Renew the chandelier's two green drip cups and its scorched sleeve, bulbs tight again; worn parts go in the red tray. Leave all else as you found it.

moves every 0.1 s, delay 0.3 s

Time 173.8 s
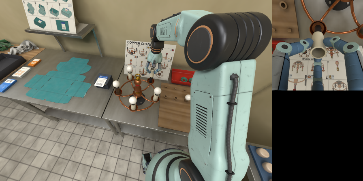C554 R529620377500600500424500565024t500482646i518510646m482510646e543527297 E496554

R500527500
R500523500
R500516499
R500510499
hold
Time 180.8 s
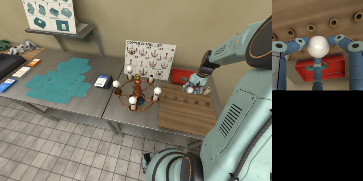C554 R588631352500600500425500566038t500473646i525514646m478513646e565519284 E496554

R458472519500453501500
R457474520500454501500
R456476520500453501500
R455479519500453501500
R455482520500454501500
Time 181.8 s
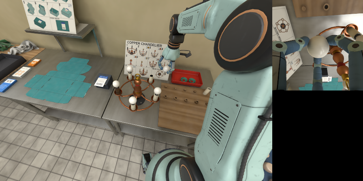C554 R541605372501600500448500414038t500473646i525514646m478513646e548521289 E496554

R489523505500482501500
R497515501500492501500
hold
hold
R501500500t500514494m518491492
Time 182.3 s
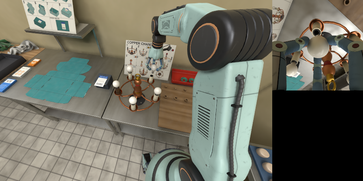C554 R529613377500600500492500400038t500473646i525514646m478513646e543526295 E496554

hold
hold
hold
R499504501
R499508502
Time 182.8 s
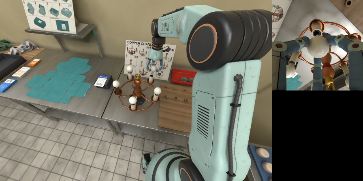C554 R529614377500600500492500400038t500474646i525514646m478513646e544526295 E496554

R499510502
R499510501
R499508501
R500506500
R500505500
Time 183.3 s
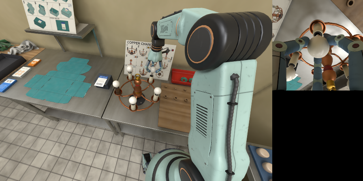C554 R529618378500600500492500400038t500474646i525514646m478513646e543527297 E496554

R499504499
R499503499
R500501500
hold
hold
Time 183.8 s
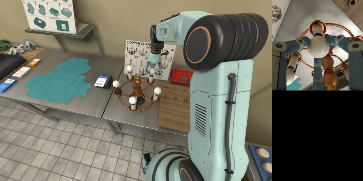C554 R529620378500600500492500400038t500474646i525515646m478513646e543528298 E496554

hold
R500501500500523500500
R500501500500546500500
R500501500500554500500
R500501500500555500500
R500501500500555500500i480490492m518489492
R499501500500555500500
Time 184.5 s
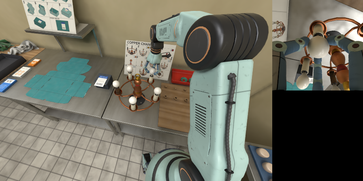C554 R529620378500600500434500425038t500474646i525514646m478513646e543528297 E496554

R499501499500555499500
R499501500500556499500
R499501500500555500500
R499501500501555500500
R499501500501555500500
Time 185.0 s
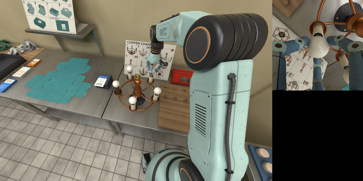C554 R529620378500600500400500508038t500473646i524514646m477512646e543528298 E496554

R499501500500554500500
R499501500500555500500i482491492m519492491
R498501500500556500500
R498501500501556500500
R498501501501555499500
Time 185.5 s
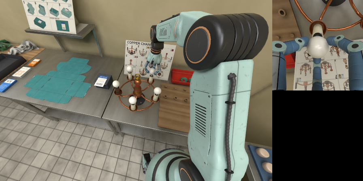C554 R529620378500600500465500594038t500473646i524514646m477512646e543528298 E496554

R498501501500555499500
R498501501500554500500i484489492m520492491
R499501501501556500500
R499501501501556500500
R499501501500555500500
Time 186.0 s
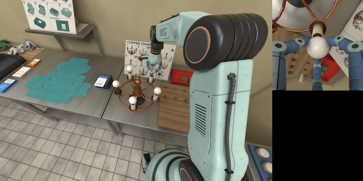C554 R529620377500600500562500578038t500473646i523515645m476512646e543528298 E496554

R499501502500555500500
R499501502500555499500
R499501502501555499500
R499501502501555499500
R500501501500555500500
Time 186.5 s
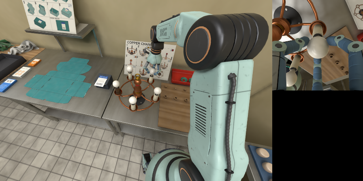C554 R529621378500600500599500486038t500474645i524514645m477513646e543528298 E496554

R500501501500556500500
R500501501500552499500t500510497i486492495m515492494
R500500500500531499500t500503499i495497499m505497499
R501499500500507500500t500499500i501501500m499501500
R501499500500478500500t500497500i502502500m497502500
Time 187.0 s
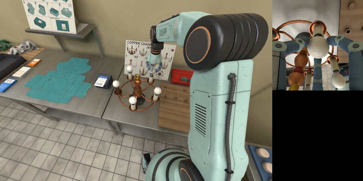C554 R529621378500600500550500413038t500474645i525514646m477513646e543528298 E496554

R501499500500456500500t500497500i502502500
R500499499500446501500
R500500500500445501500i500499500
R500500500500445500500t500499500i500499500m498501500
R500500500500445500500t500499500i501500500
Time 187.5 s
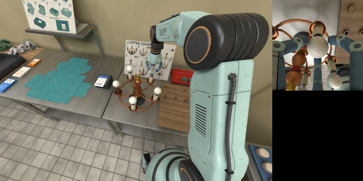C554 R529620377500600500588500452045t500470646i527517646m474515647e543528297 E496554

R500499500499446500500t500498500m498501500
R500500500499445500500
R500500500500444501500t500499501
R500500500500446501500m499500500
R500500500500445500500
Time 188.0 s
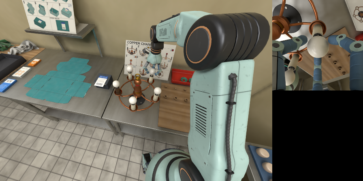C554 R529620377500600500586500551048t500468646i528516646m472516647e543528297 E496554

R500500500499445500500
R500500500499445500500
R500500501500445500500
R500500500500445501500i501500501
R500500500499444501500
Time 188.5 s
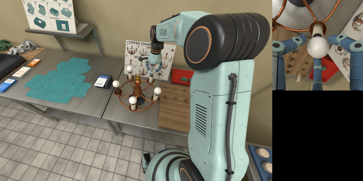C554 R529620377500600500501500600049t500468647i528516646m471516647e543528297 E496554

R500500500500445500500
R500500500500446500500
R500500500500445500500
R500500500500445500500
R500500500500445500500
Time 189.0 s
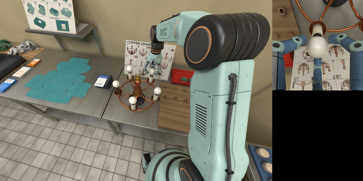C554 R529620377500600500414500552050t500468647i529517647m471516647e543528297 E496554

R500500500499445500500
R500500500499445500500
R500500500500446500500
R500500500500445501500
R500500500500444501500
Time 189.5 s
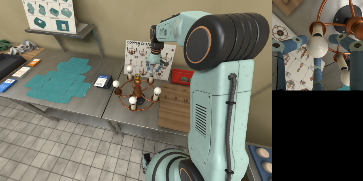C554 R529620377500600500411500454050t500468647i529516647m471516647e543528297 E496554

R500500500500444500500
R500500500500450500500t500506500i495497500m504498500
R500500500500467500500
R500500500500487500500t500506500i495497500m504498500
Rt500500499i495497500m504498500
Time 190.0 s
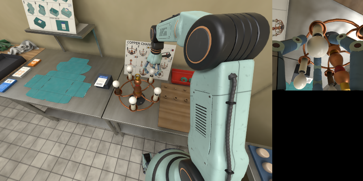C554 R529620377500600500482500402048t500469647i528516647m472516647e543528297 E496554

Rt500502499i498499499m501500500
Rt500508497i491495496m508496497
R500500500t500515495i484491493m514492494
R500500500500504500500t500518493i479488490m519489491
R500500500500523500500
R500500499500544500500
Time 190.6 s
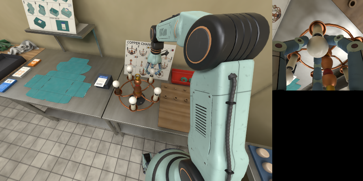C554 R529620377500600500493500400039t500473647i524514647m476514646e543528297 E496554

R500499499500553500500
R500499500500554499500
R500499500500555499500
R500499499501556500500
R500499499501556500500
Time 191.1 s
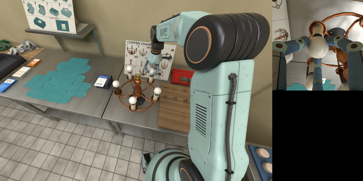C554 R529621377500600500428500431038t500473646i523514647m477514646e543528297 E496554

R500499500500555500500
R500499500500556500500
R500499500500555499500
R500499500500555499500
R500500500500555500500i482487491m517488492
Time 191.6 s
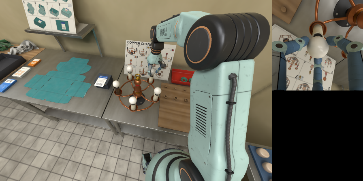C554 R529621377500600500404500527038t500473646i523514647m477514646e543528297 E496554

R500500499500556500500
R500499499500555500500
R500499500500555499500
R500500500500556499500
R500500499501555500500
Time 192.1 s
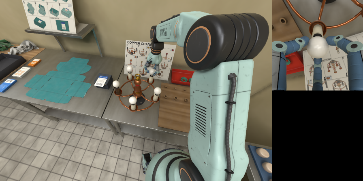C554 R529621377500600500484500599038t500473646i523514647m477514646e543528297 E496554

R500499499501555500500
R500499500500556500500
R499500500500555500500
R500499500500556499500
R500499500500555499500
